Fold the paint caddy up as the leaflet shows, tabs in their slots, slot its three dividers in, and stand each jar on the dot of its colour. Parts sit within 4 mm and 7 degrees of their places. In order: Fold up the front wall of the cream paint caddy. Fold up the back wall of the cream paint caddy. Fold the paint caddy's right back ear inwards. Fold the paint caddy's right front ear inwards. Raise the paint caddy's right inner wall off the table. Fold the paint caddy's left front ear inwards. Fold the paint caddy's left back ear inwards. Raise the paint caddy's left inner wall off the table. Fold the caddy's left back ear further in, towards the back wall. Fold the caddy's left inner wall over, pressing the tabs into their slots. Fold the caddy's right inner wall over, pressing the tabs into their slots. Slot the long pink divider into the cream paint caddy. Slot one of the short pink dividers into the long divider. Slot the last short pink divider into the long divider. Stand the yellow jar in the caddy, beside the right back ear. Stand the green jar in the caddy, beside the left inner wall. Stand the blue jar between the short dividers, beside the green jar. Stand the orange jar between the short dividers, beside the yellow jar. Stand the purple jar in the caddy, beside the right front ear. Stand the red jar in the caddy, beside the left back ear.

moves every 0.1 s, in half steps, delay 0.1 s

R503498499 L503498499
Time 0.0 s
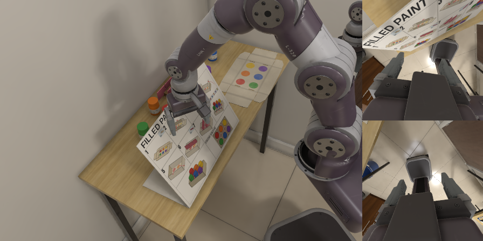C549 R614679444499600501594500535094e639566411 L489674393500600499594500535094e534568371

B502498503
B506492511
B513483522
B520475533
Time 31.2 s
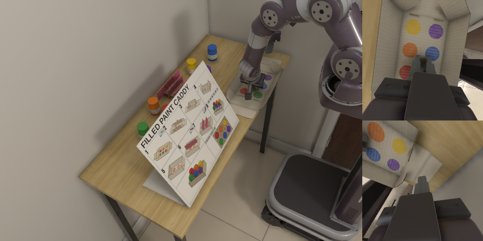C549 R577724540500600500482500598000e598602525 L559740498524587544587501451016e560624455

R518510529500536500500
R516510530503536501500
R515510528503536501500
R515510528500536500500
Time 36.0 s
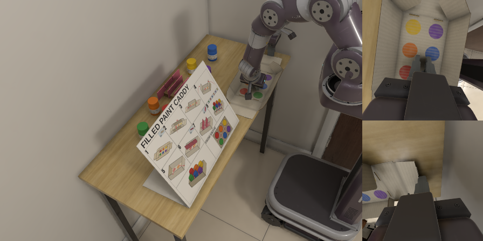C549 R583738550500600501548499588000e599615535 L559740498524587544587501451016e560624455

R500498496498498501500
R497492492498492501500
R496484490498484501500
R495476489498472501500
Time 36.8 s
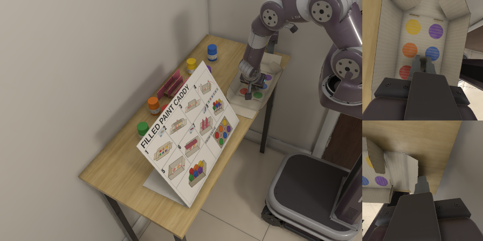C549 R581731547500600500521500598000e600610532 L559740498524587544587501451016e560624455

R488466472497460499500
R484470467499462498500
R482474464500462500500
R479478459498462501500
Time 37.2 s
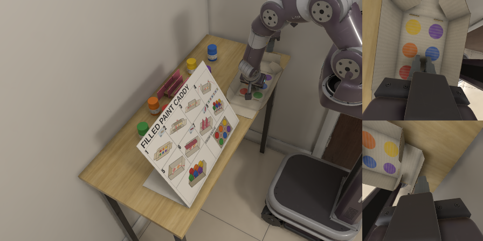C549 R578724541500600500491500600000e599603527 L559740498524587544587501451016e560624455

R477482455498462501500
R476488454500464500500
R476494454500464500500
R477498455497462499500
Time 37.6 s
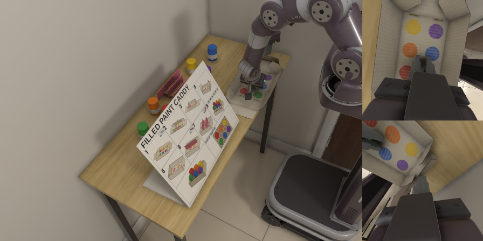C549 R572720530500600501461499592000e596599518 L559740498524587544587501451016e560624455

R477498455497462499500
R476494454498462501500
R475488452500462500500
R474484455500464500500
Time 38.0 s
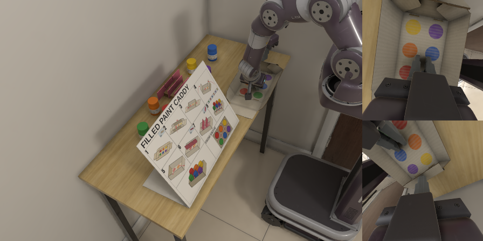C549 R568719521500600500439500579000e593599512 L559740498524587544587501451016e560624455

R476484458498464501510
R486496474497470502500
R494512490495478503519
R499530498493480504500
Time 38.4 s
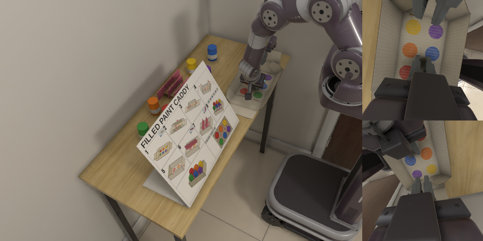C549 R563718514500600499421500562024e592598506 L559740498524586544587501451016e560624455

R501546497493478504523
R499562498492482505500e479552520
R502572499490490506515e480560524
R504564502493494507500
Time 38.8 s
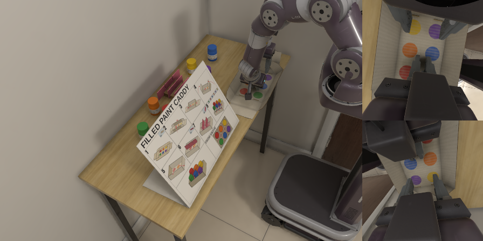C549 R563729513497600493413501550066e589606509 L559740498524587544587501451016e560624455

R502550503494496506500
R502530499
R502516499498500501500 L507514496497500499497
R500512500 L504504491494492499500
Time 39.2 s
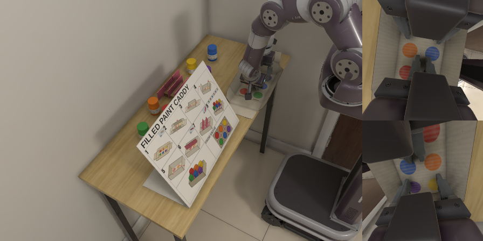C549 R563739513494599489412500548068e587616512 L559740498524587544587501451016e560624455

R500512500 L498490482489484497494
R502510499 L493468474483478496500
L487450472481474496500
L486446471479472497500
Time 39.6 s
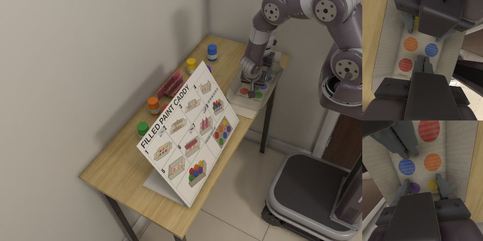C549 R563740513494599490412499548067e588617512 L558735494521590539593495463007e560619455

L488448470479470497493
L495460470482470494500
L501474471484468493500
L506488472487466494500
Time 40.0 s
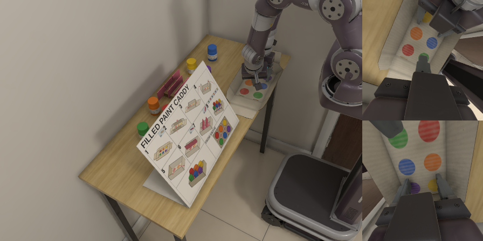C549 R563740513494599490412499548067e588617512 L556726487516594531598488486000e561606454

L511498472490466495500
L515502472490466495500
L515502472490466495500
L515502472491468496500
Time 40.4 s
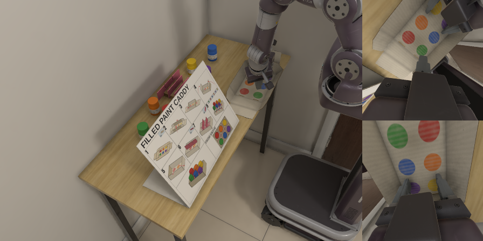C549 R563740513494599490412499548067e588617512 L558725481512596527598485513000e563603453

L515502472491468496500
L515502472491466494500
L515504472491466494500
L514502473491466496500
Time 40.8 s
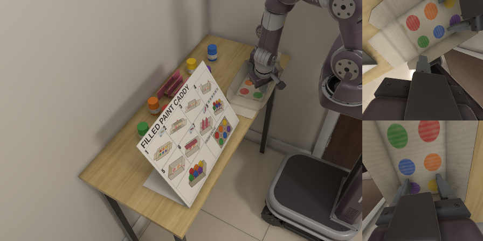C549 R563740513494599490412499548067e588617512 L561725475509597523591483538000e566602451

L515502472491466496500
L515502472490466495500
L515502472491466494500
L514502473492466495500
